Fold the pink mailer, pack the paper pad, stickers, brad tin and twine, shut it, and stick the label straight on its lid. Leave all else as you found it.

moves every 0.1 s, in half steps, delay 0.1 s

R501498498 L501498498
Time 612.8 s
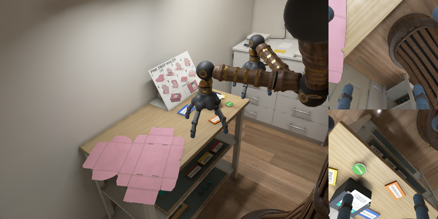C533 R617684569500600500436500424195t500390679i609500679m500609679r391500679e652646476 L537682487500600500565500576196t500610679i610500679m500390679r390500679e629611438

L501498498 B499505499
B496517498
R498496493 B492533495
B489545493
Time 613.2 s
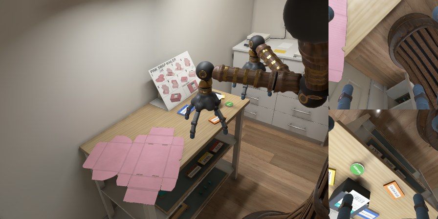C533 R616685564500600499435499424195t500390679i609500679m500609679r391500679e649646469 L535682483500600499565501576196t500610679i610500679m500390679r390500679e626611432

B488550493
B488547494
B491537495
B495522496
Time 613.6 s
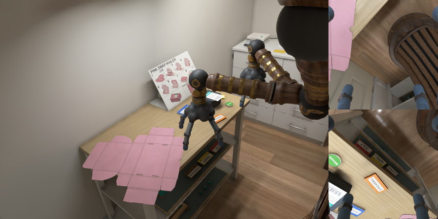C533 R608683542500600501434501425195t500390679i609500679m500609679r391500679e641646450 L526682463500600500566499575196t500610679i610500679m500390679r390500679e617611414

hold
hold
hold
hold
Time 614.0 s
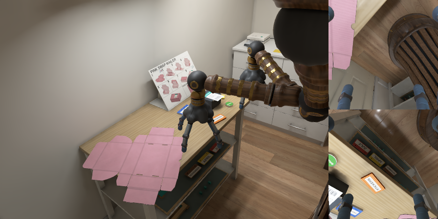C533 R609685544500600499433500426195t500390679i609500679m500609679r391500679e641646449 L526682465500600499567500574196t500610679i610500679m500390679r390500679e616611413

hold
hold
hold
hold
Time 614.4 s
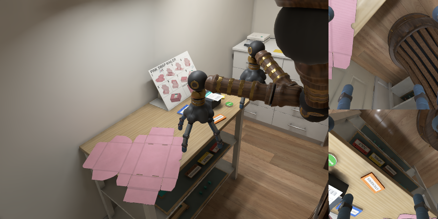C533 R608684542500600500433500425195t500390679i609500679m500609679r391500679e641646449 L526682463500600500567500574196t500610679i610500679m500390679r390500679e616611412

hold
hold
hold
L498498495
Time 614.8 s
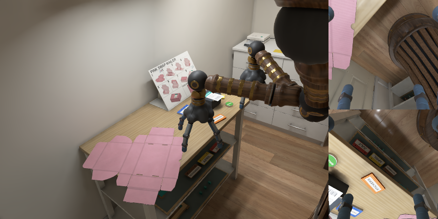C533 R609684543500600500433500426195t500390679i609500679m500609679r391500679e641646449 L526682464500600500567500574196t500610679i610500679m500390679r390500679e616611412

L495498496
L494496500502500501500
L490494503
L488494504504500501500
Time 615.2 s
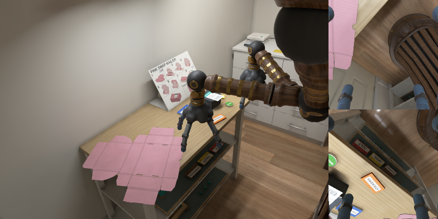C533 R609684543500600500433500426195t500390679i609500679m500609679r391500679e641646449 L524681465500600500567500574196t500610679i610500679m500390679r390500679e615611413

L486494504
L482490504504500501500e485506505
L479488505506500500500e481506506
L476488507506500500500e480504508
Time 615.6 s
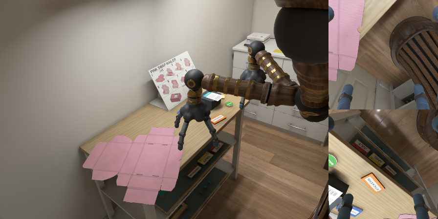C533 R609684543500600500433500426195t500390679i609500679m500609679r391500679e641646449 L521680467499600504567498574196t500610679i610500679m500390679r390500679e613612414

L474488508506502502500e480504510
L470488508506502502500e480506510
L467484510508500503500e477506511
L465482509508500503500e475506510
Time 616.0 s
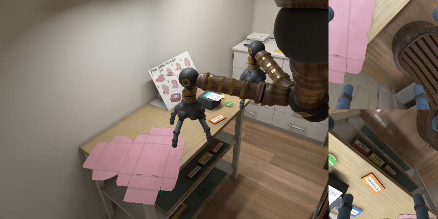C533 R609684543500600500433500426195t500390679i609500679m500609679r391500679e641646449 L514677469498600508567496574196t500610679i610500679m500390679r390500679e608613416

L463482508509502503500e473506510
L461480509509502503500e471506511
L459480509509502503500e468506512
L454478509509502503500e466506511
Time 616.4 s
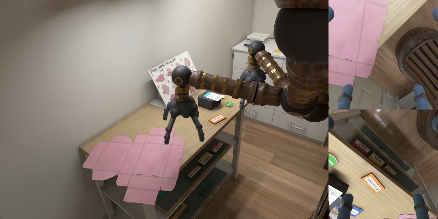C533 R609684543500600500433500426195t500390679i609500679m500609679r391500679e641646449 L505673472496599514569492572196t500610679i610500679m500390679r390500679e602614418

L451478508509502505500e465508509
L451476508511502506500e463508508
L449474506511502506500e463508508
L448472503511502506500e459508507
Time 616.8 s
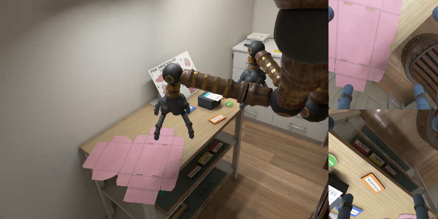C533 R609684543500600500433500426195t500390679i609500679m500609679r391500679e641646449 L494668475493598521570490571196t500610679i610500679m500390679r390500679e594616420

L446472502511504506500e458510506
L444472502511504506500e456510506
L444472502510504508500e456508504
L444470497510504508500e455508501
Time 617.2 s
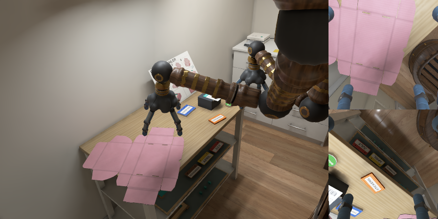C533 R609684543500600500433500426195t500390679i609500679m500609679r391500679e641646449 L482662476489596527573489568196t500610679i610500679m500390679r390500679e585618422

L443470495510506508500e453510501
L441470494512506508500e452512498
L441468492511506510500e453512496
L443468488509506510500e451510494
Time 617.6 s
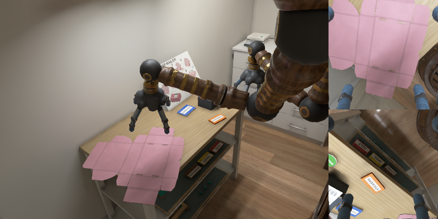C533 R609684543500600500433500426195t500390679i609500679m500609679r391500679e641646449 L469655476485593535576488564196t500610679i610500679m500390679r390500679e574620421

L443468486509506510500e450510493
L444470485509508510500e450510491
L445472483507508509500e449512488
L447472481507508509500e450512485
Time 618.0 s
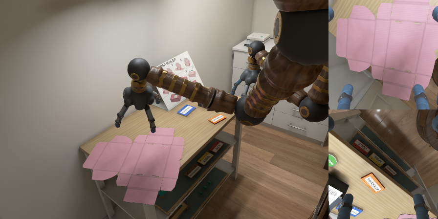C533 R609684543500600500433500426195t500390679i609500679m500609679r391500679e641646449 L456648474481589541581490558196t500610679i610500679m500390679r390500679e563622419

L448472478507508511500e451512483
L449472476509508512500e453512482
L452474475507510511500e452510479
L453476471507510511500e452510475
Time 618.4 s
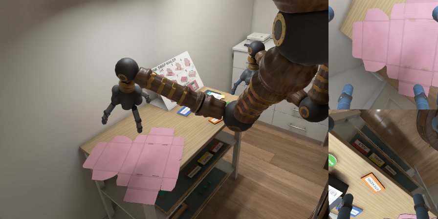C533 R609684543500600500433500426195t500390679i609500679m500609679r391500679e641646449 L445642469478586546585494552196t500610679i610500679m500390679r390500679e553625415

L456478470507510511500e454512473
L458480468505510510500e455512471
L463482468504510508500e456512470
L466484465506512508500e458510468
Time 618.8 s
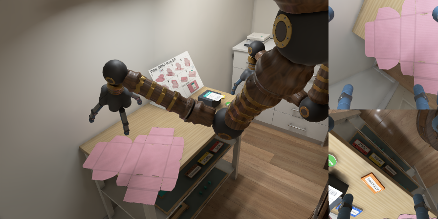C533 R609684543500600500433500426195t500390679i609500679m500609679r391500679e641646449 L436638463476583550589499545196t500610679i610500679m500390679r390500679e543627409

L466486463505512510500e463512468
L470488464503512510500e463510466
L475490464502512507500e465510462
L478494460502512507500e467510461
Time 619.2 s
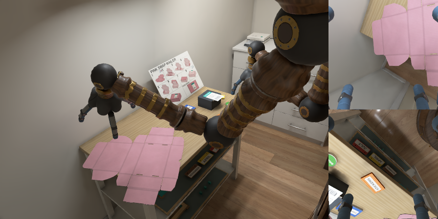C533 R609684543500600500433500426195t500390679i609500679m500609679r391500679e641646449 L429635456475581554593504537196t500610679i610500679m500390679r390500679e535630401

L480496459504512508500e472512460
L482498460504514508500e473512461
L487498459502514507500e473510461
L489498458499514508500e478510460
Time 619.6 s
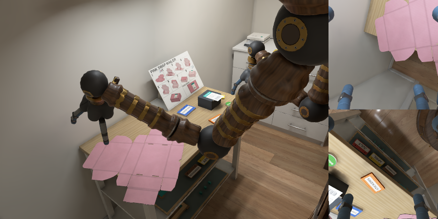C533 R609684543500600500433500426195t500390679i609500679m500609679r391500679e641646449 L425635448477579557596509527196t500610679i610500679m500390679r390500679e530633392

L492498457499514510500e480508459
L492498455497514509500e482508460
L493498453494514511500e484506462
L493496453491514514500e485506465
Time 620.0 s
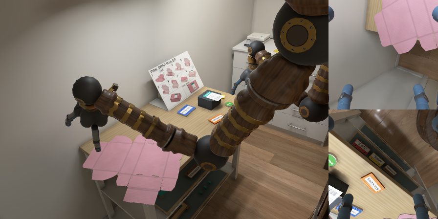C533 R609684542500600500433500426195t500390679i609500679m500609679r391500679e641646449 L423635438477579557597517516196t500610679i610500679m500390679r390500679e526635383

L495494454488516515500e487506466
L497490454488516517500e489506466
L496484458486516521500e490504469
L496480463484518522500e487502472
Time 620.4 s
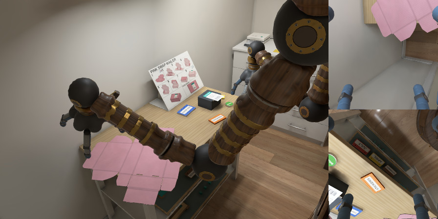C533 R609684542500600500433500426195t500390679i609500679m500609679r391500679e641646449 L421633429473581552595531502196t500610679i610500679m500390679r390500679e524636375

L498474470484522522500e483498477
L498466480483524524500e481496481
L497458490484526526500e477494481
L497452501484530526500e472492484
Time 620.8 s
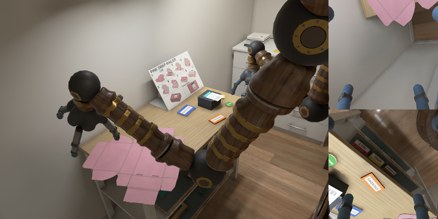C533 R609684542500600500433500426195t500390679i609500679m500609679r391500679e641646449 L420626424466581548586547480196t500610679i610500679m500390679r390500679e521636370

L500444513486534527500e467488486
L503438522488536530500e464486487
L504434531488538530500e458482487
L506430538488540530500e451478487
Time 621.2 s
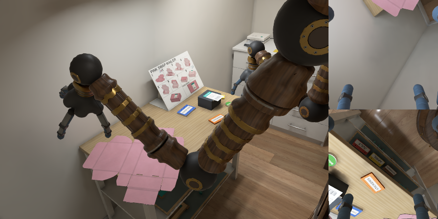C533 R609684542500600500433500426195t500390679i609500679m500609679r391500679e641646449 L420613429462579549565560453196t500610679i610500679m500390679r390500679e513633367

L506430542490542528500e448474486
L509432546491544526500e446470485
L513434547491544526500e444466485
L516438546489544526500e443464482
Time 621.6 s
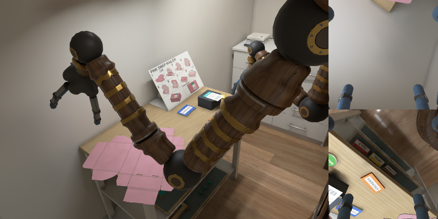C533 R609684542500600500433500426195t500390679i609500679m500609679r391500679e641646449 L422598439462575554532565431196t500610679i610500679m500390679r390500679e501627363

L519446543489542524500e443462480
L521452537488540521500e447460477
L521460531489538519500e449460476
L522466527488536517500e451460476
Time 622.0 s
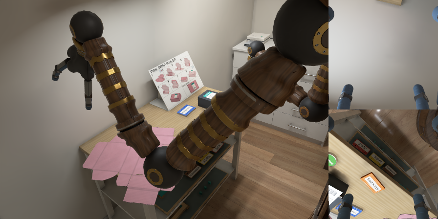C533 R609684542500600500433500426195t500390679i609500679m500609679r391500679e641646449 L426588448467575557498560420196t500610679i610500679m500390679r390500679e489618358

L522476522488536515500e454460475
L522482516486534514500e457460472
L522488510485532512500e461460472
L521494505486530510500e465460473
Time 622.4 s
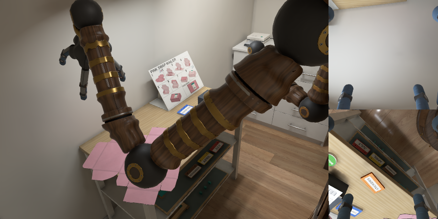C533 R609684542500600500433500426195t500390679i609500679m500609679r391500679e641646449 L430585452473578557471549418196t500610679i610500679m500390679r390500679e480609352

L518500502486528510500e468462472
L518504498484526509500e468462470
L517506493485524507500e470460470
L516508491485524505500e474462472
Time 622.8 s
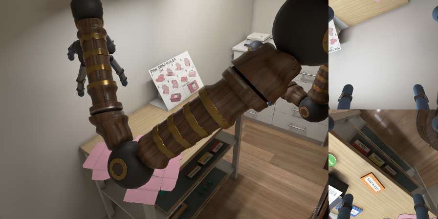C533 R609684542500600500433500426195t500390679i609500679m500609679r391500679e641646449 L434586452478582552451537421196t500610679i610500679m500390679r390500679e473601345

L513512488486522504500e476464472
L510514484487518502500e480466474
L509514482487516502500e481466474
L507514479487514500500e481466474
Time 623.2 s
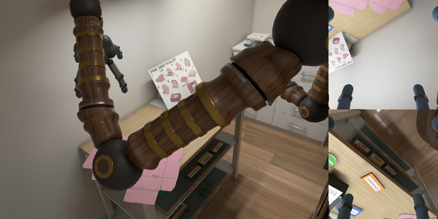C533 R609684542500600500433500426195t500390679i609500679m500609679r391500679e641646449 L436589449483587546439527425196t500610679i610500679m500390679r390500679e469594339

L504514476488512498500e483468475
L502512475489510496500e487470476
L500512475489508496500e489472477
L499512474491506497500e490474480
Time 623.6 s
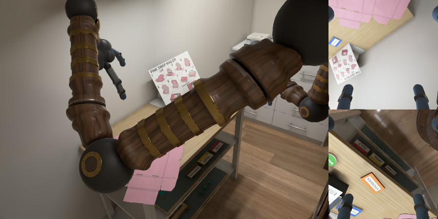C533 R609684542500600500433500426195t500390679i609500679m500609679r391500679e641646449 L436593443488591539434522428196t500610679i610500679m500390679r390500679e466588333

L499510474491504495500e490476480
L498508476493504495500e491478482
L499508478493502495500e493480485
L498504480495502496500e495482485
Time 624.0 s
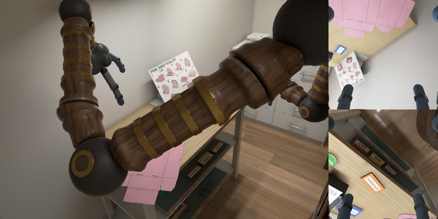C533 R609684542500600500433500426195t500390679i609500679m500609679r391500679e641646449 L435596438492594534433520429196t500610679i610500679m500390679r390500679e465583328

L498504482495502496500e494482487
L500504483495500496500e495486490
L501502485497500497500e496490492
L501500490499500497500e498492495
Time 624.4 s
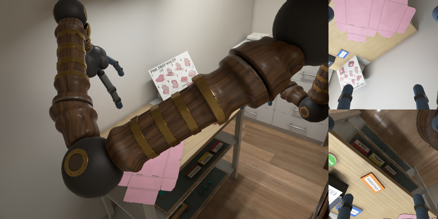C533 R609684542500600500433500426195t500390679i609500679m500609679r391500679e641646449 L435597434495595531433520429196t500610679i610500679m500390679r390500679e464580325

L501500492e499494497
L502500494498500499500
hold
hold
